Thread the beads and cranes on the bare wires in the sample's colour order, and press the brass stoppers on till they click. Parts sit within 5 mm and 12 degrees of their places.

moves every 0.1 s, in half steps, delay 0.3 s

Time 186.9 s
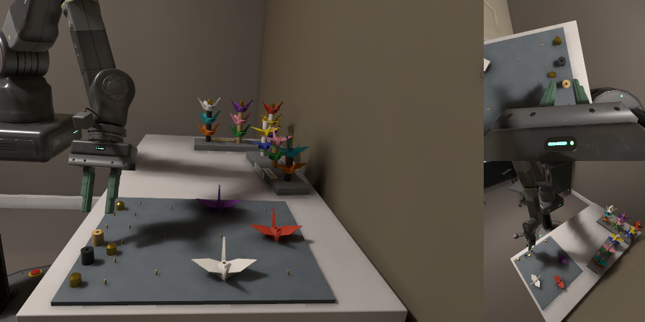C517 R438575394499591458400500502033e411439446

R498530502
R498522502
R498514502
R498508500
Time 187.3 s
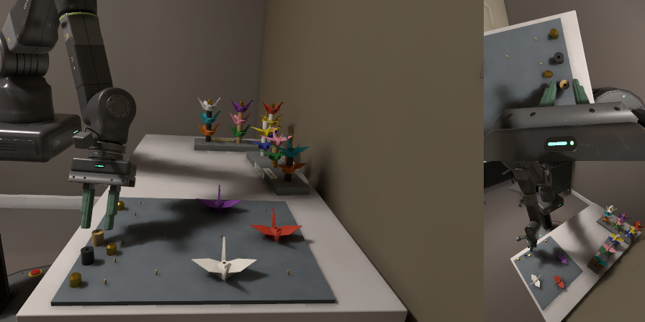C517 R437584394499591458400500503033e414446441

hold
hold
R498498502
hold
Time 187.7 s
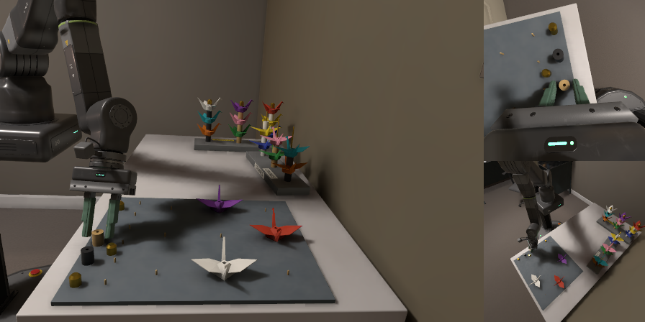C517 R437588394499591458400500503033e415449439

R498498502500500500467
hold
hold
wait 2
R498488502
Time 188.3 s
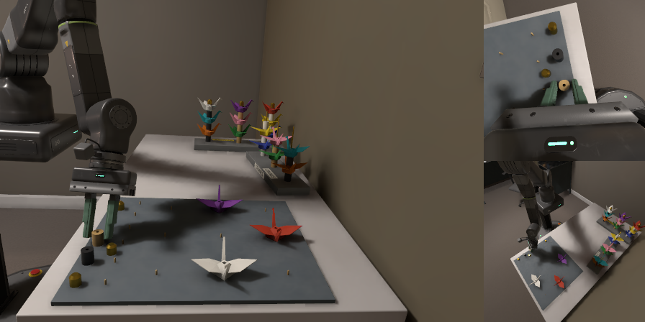C517 R437588394499591458400500503020e415449439

R498476502
R506456511
R515440522500496500500
R532436544500488500500
R549442564500480500500
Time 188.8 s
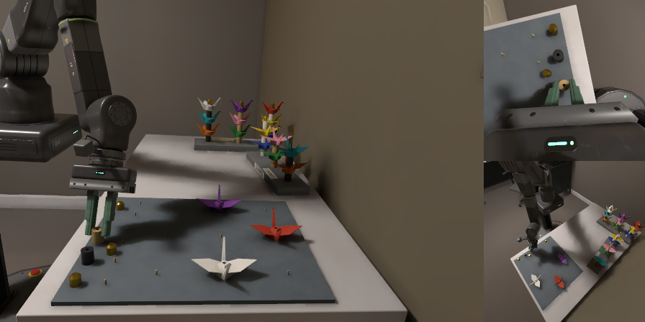C517 R437586394499591458400500503020e414447440

R563454579500472500500
R567464584500468500500
R568470586500466500500
R566470586500466500500
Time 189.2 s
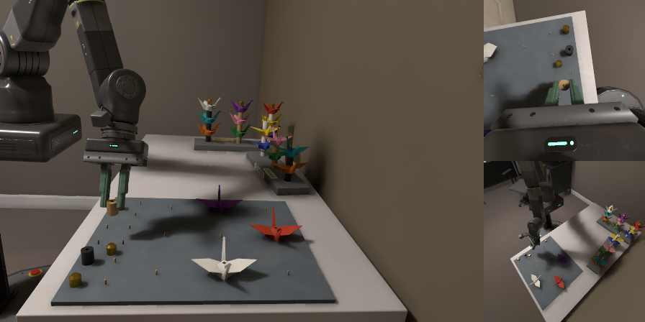C517 R444573403503591458400500495020e414438453

R566472586500466500500
R568472586500466500500
R568472588500466500500
R566472588500466498500
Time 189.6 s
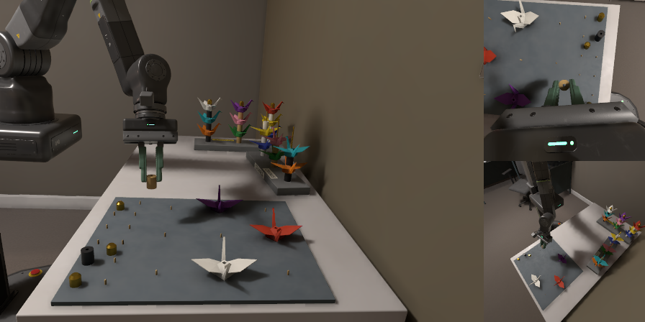C517 R459566421512591460404500471020e416433467

R566470586502466498500
R566470586502466500500
R566472586500466500500
R566472588500466500500
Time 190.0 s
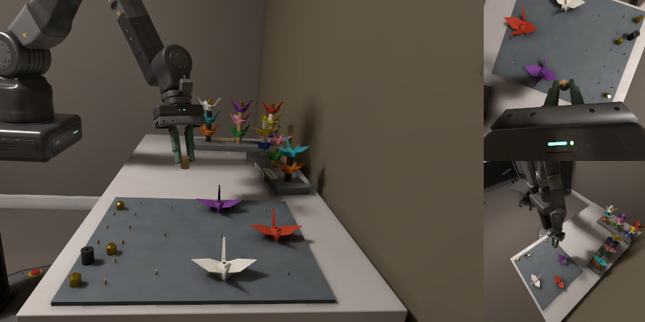C517 R474560440522590464415500447020e417430480

R566472588500466500500
R566472586500466500500
R566472586500466500500
R566472586500466500500
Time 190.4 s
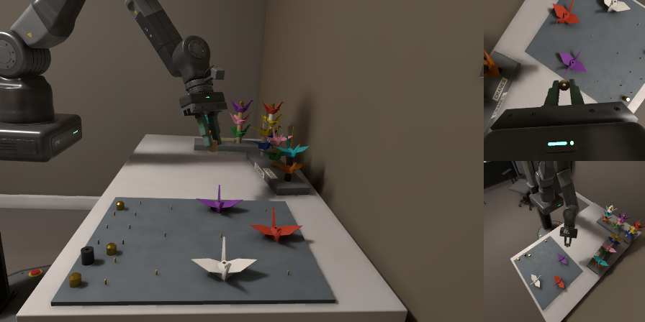C517 R488554458531591471431500428020e417429491

R566472588502466500500
R564472588502466500500
R564470587500466498500
R564470587500466498500
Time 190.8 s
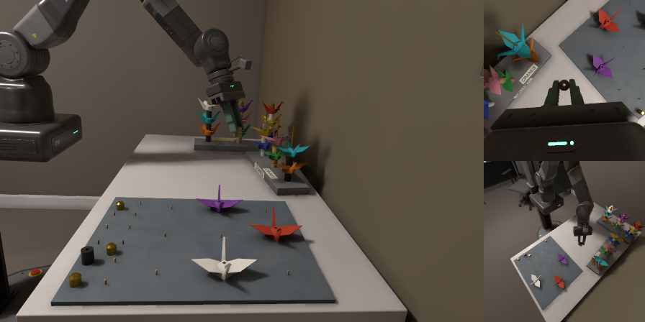C517 R503549477537591479452499413020e418430500

R564472587500466500500
R564472587500466500500
R556478577502472500500
R547484565502482500500
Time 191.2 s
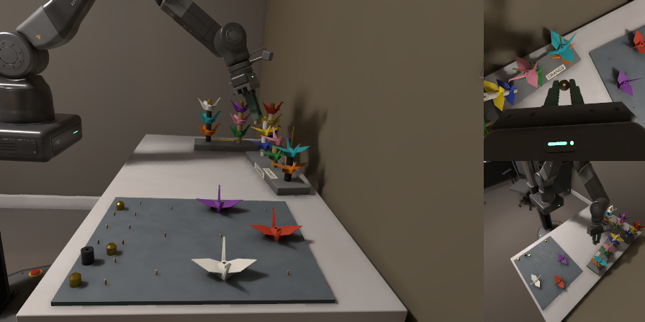C517 R517543496541591489475500403020e421433507

R534492546500490498500
R522496529500496498500
R512502517
R505504507
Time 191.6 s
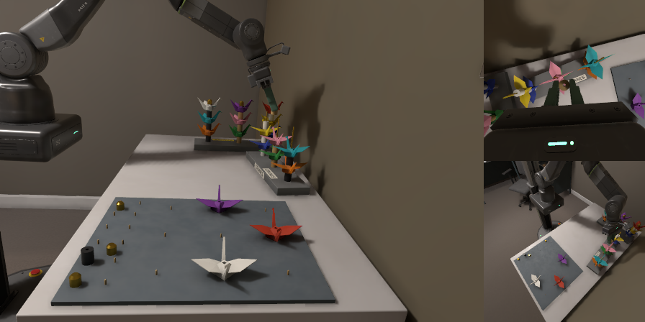C517 R530538513542591498495500400020e425438513

R500504502
hold
hold
hold
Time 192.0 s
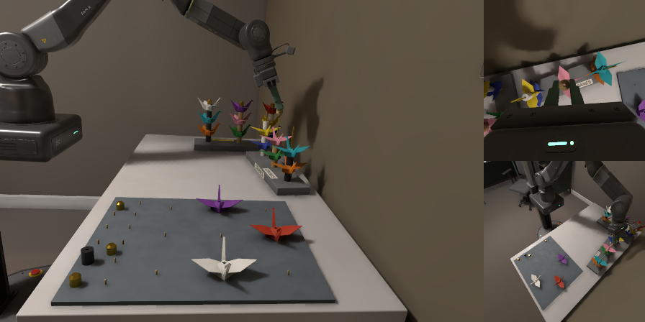C517 R534539518542591499497500400020e428441515

hold
hold
R498498496
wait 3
R498504498
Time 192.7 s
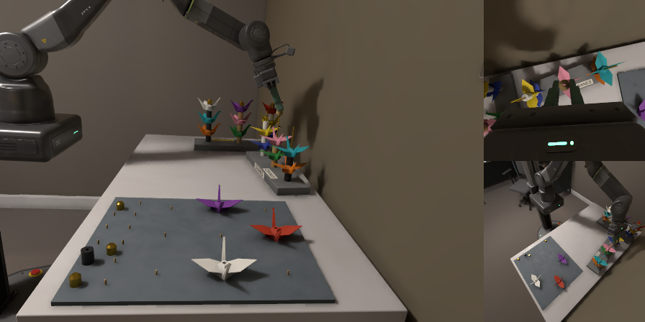C517 R534539518542591499497500400020e428441515

R498510498
R498514498
R498514498
R498514498
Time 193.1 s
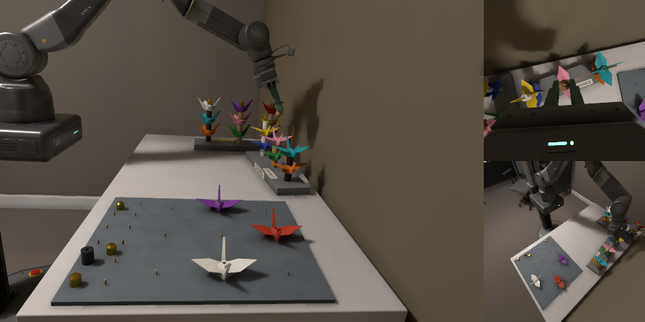C517 R533540517542591499497500400020e428441515

R498514498
R498524500
R498534500500498500500
R498544500
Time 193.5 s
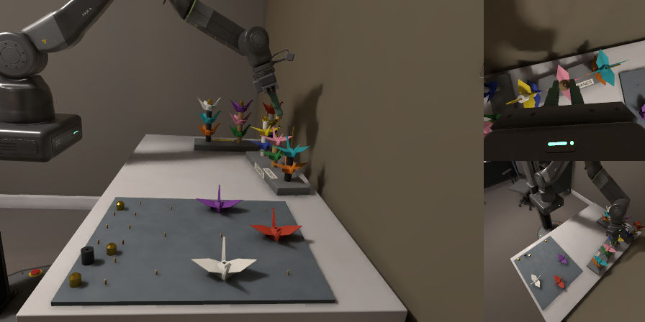C517 R533544517542591499497500400020e429443515

R498544498
R498538498
R498530498
R498518500
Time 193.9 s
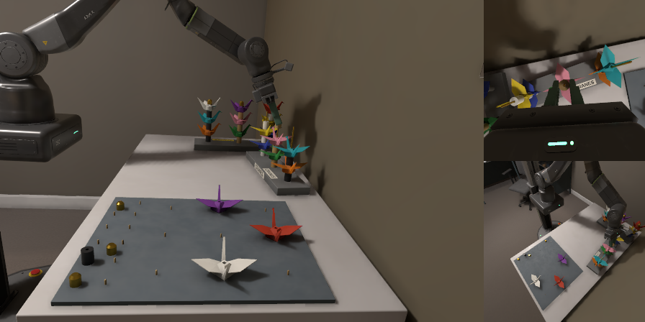C517 R533552517542591499497500400020e431446516

R498510500
hold
hold
hold
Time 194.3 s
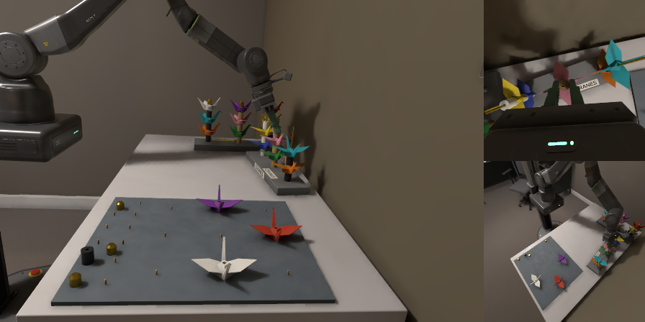C517 R533558517542591499497500400020e434449516

R498498498500500500510
hold
hold
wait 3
R498492500
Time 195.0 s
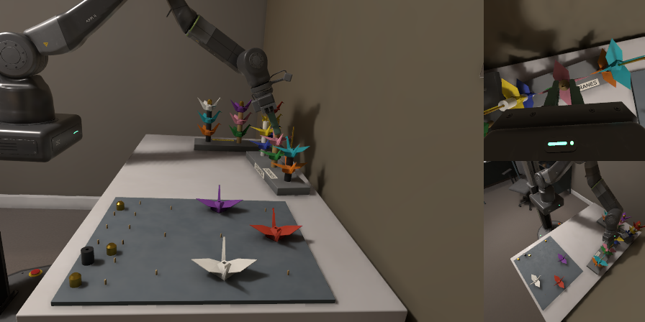C517 R533558517542591499497500400020e434450517

R498482500
R498464500
R498442500
R493430491500502500503
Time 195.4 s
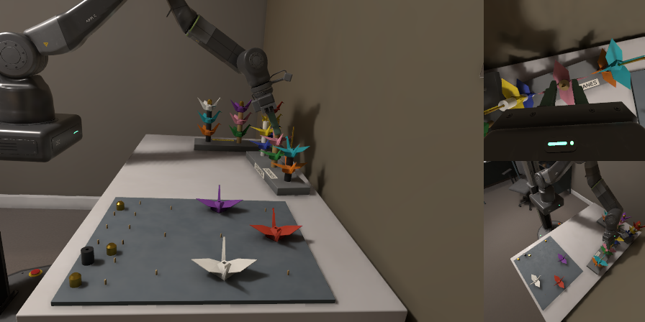C517 R533558517542591499497500400030e434450517

R483432474
R468450452500506500500
R453474430500516500500
R442496413500524500500
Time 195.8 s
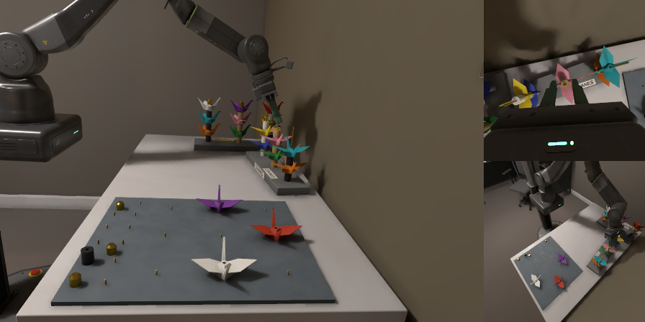C517 R533547517542591499497500400030e430444516

R438510409500528500500
R438516407500532500500
R438518409500532500500
R438520409500532500500
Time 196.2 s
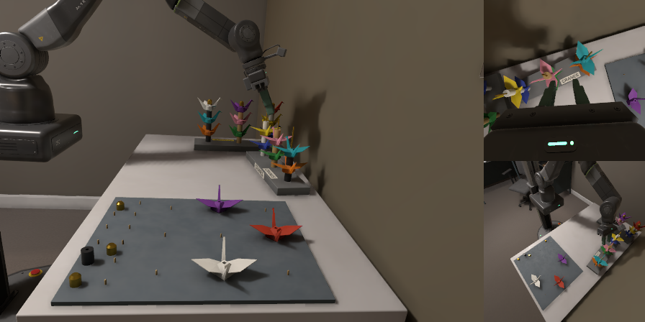C517 R524541503542591494486500401033e423435509

R436520410500532500500
R436518410500532500500
R438518409498532500500
R438520409498532500500
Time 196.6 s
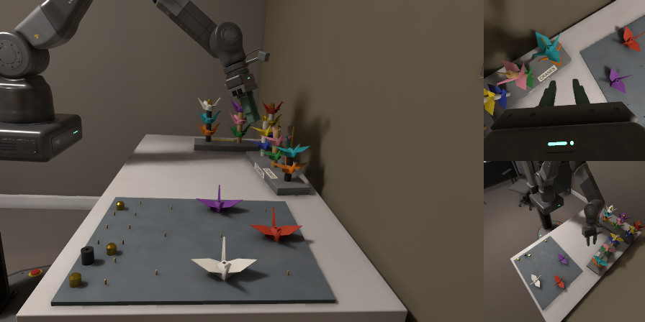C517 R511545483540591485464501407033e419430502

R438520409500532500500
R436518410500532500500
R436518411500532500500
R436518412500530500500
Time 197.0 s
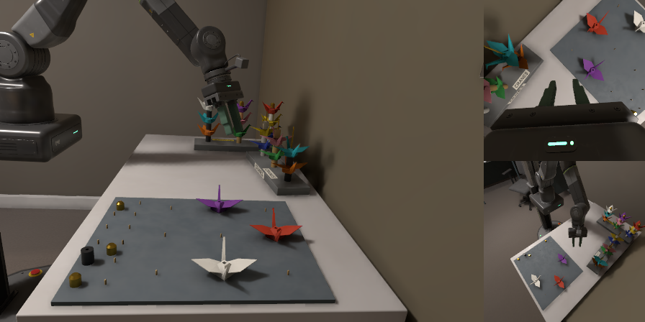C517 R498549463535591476443500418033e417428494

R436518411498530500500
R436518411498532500500
R436518412500532500500
R436518411500532500500
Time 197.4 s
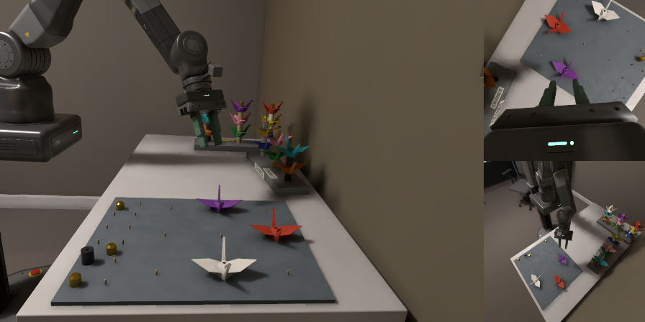C517 R484553444529591469425501434033e416428484

R434518412500532502500
R436518413498532502500
R436518413498532500500
R434518414500532500500
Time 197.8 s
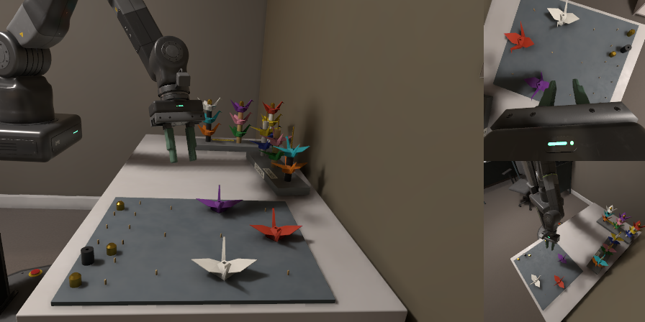C517 R471558424520591463412501453033e415429473

R434518412500532500500
R436518413498532500500
R437520415498530500500
R442520425498526500500
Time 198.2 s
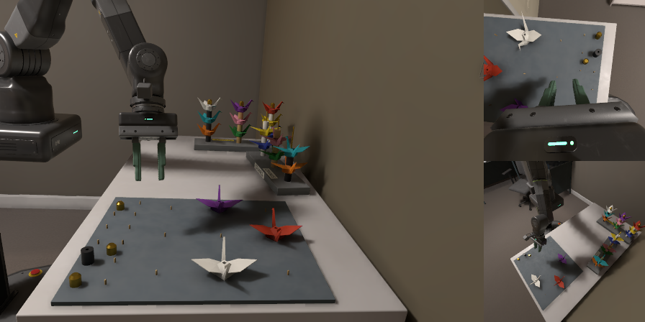C517 R457562405510591460403500476033e413433461

R451522436500520500500
R466522454500512500500
R476522471
R486518486
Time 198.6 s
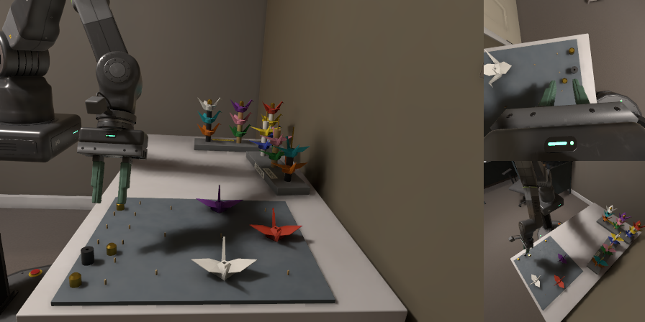C517 R444567387501591458400500497033e411437449

R493512495
R498506500
hold
hold
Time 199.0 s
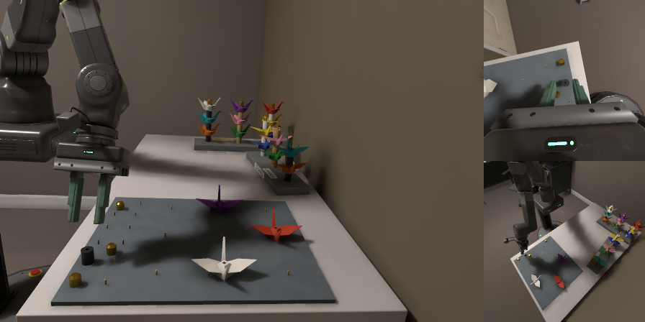C517 R438572379499591458400500503033e410441442

hold
hold
hold
R499498504
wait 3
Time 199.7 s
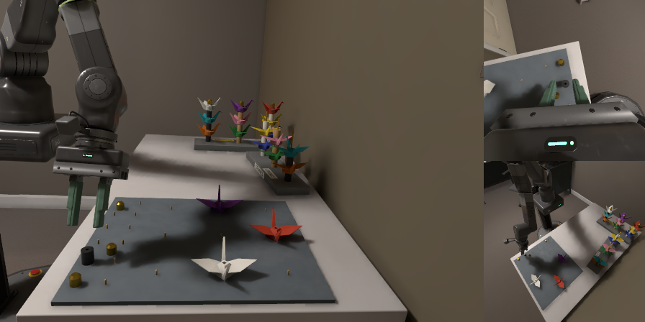C517 R438573379499591458400500503033e410442441

R498506502
R498516502
R498532502
R498542500
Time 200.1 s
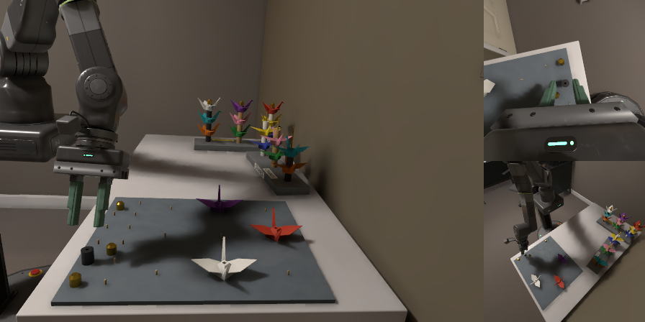C517 R439573379499591458400500503033e410442441

R498544500
R498536502
R498528502
R496522502
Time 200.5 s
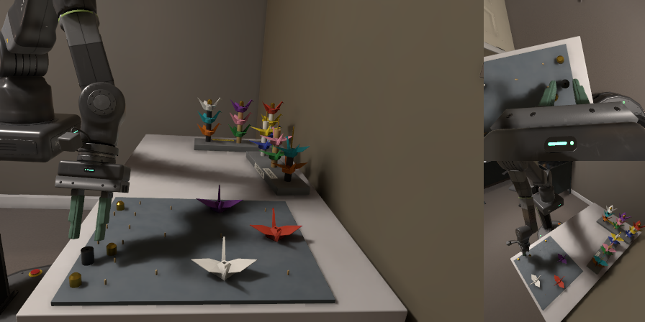C517 R438581379499591458400500503033e412447438

R498514500
R498508500
hold
hold
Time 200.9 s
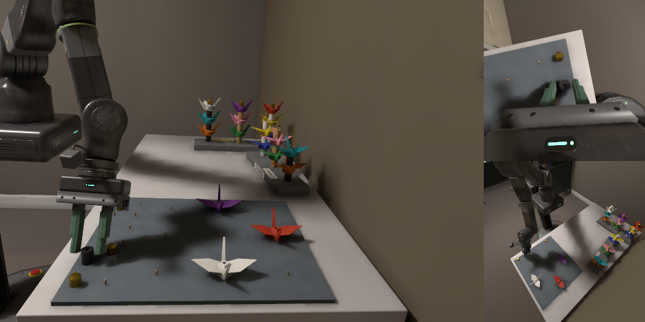C517 R438587379499591458400500503033e414452435

hold
R498498502498502500467
hold
R498498502500500500500
R498498502
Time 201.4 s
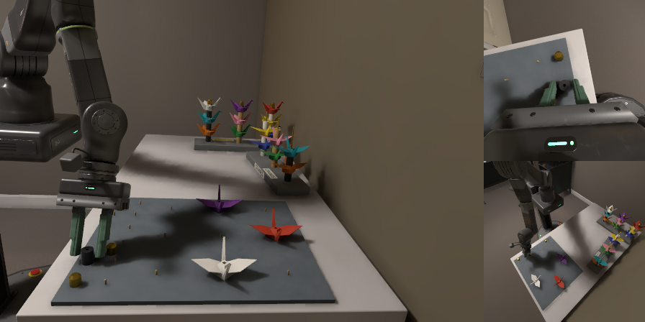C517 R438588379499591458400500503033e414453434

hold
hold
R498492502
R498482502
R503464508
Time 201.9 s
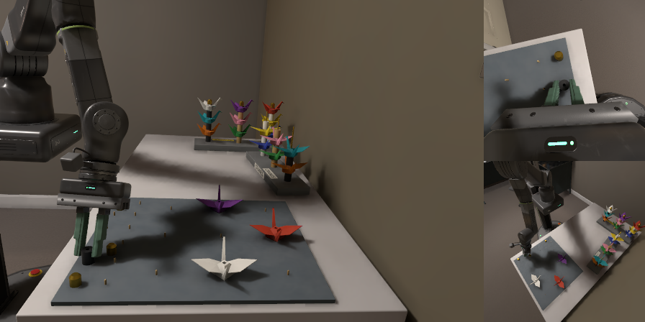C517 R438588379498591458400500503020e414453434

R512442517500498500500
R531432534500492500500
R552436556500484500500
R566448570500476500500
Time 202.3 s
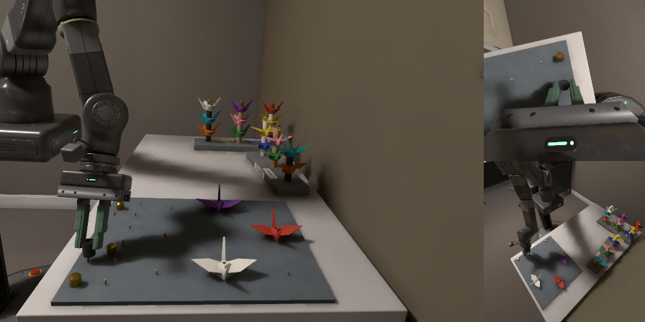C517 R439582380499591458400500503020e414450436

R573460577500472500500
R575468581500470500500
R575470581500470500500
R575470581500470498500
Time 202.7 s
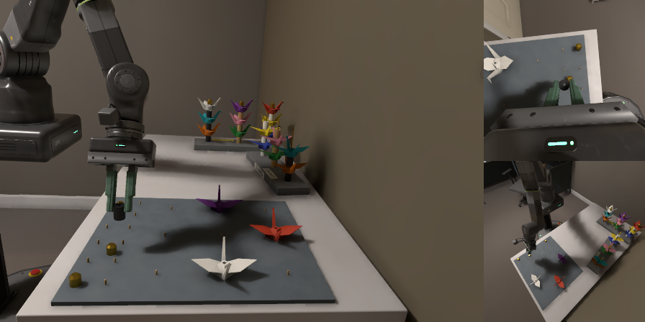C517 R451570392504591458401500489020e414440449

R577470583500470498500
R577470583500470500500
R575468581500468500500
R575468581502468500500
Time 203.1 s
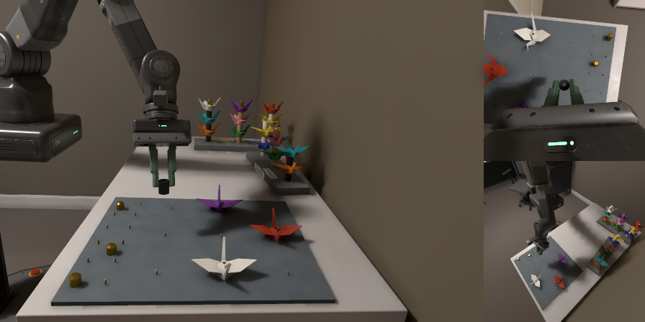C517 R468564410514590460405500467020e418436462

R575468581502470500500
R575470583500470500500
R575470583500470500500
R575470583500470498500
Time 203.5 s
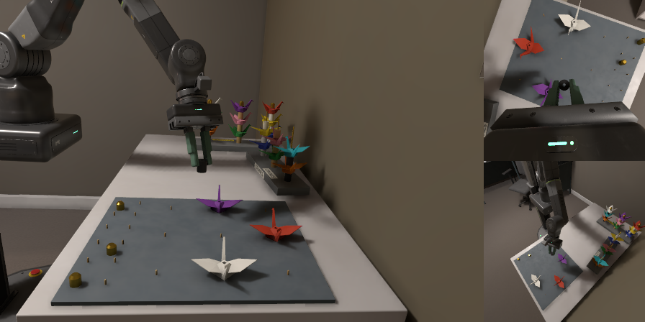C517 R485557427523591464416500446020e420434474

R573470581500470498500
R573470581500470500500
R575470581500470500500
R575470583500470500500
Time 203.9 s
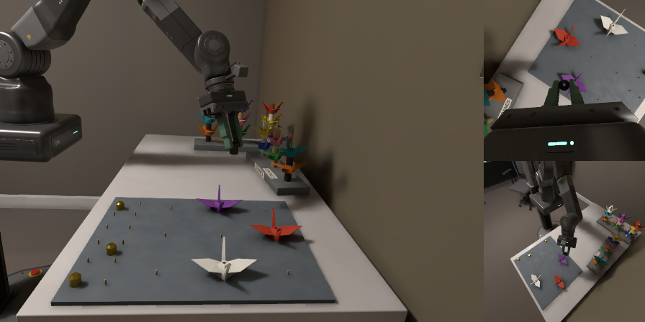C517 R501551445530590470430500429020e422434484

R573468583502470500500
R573468583502468500500
R575470581500468498500
R570474576500474498500
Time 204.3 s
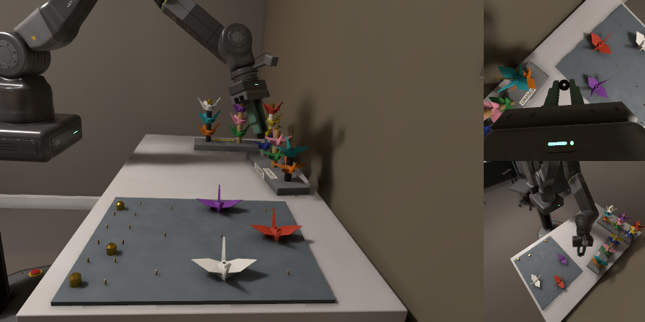C517 R518545463536591477447499415020e425436493

R559480567500480500500
R547484554500486500500
R533492536
R519500522502498498500
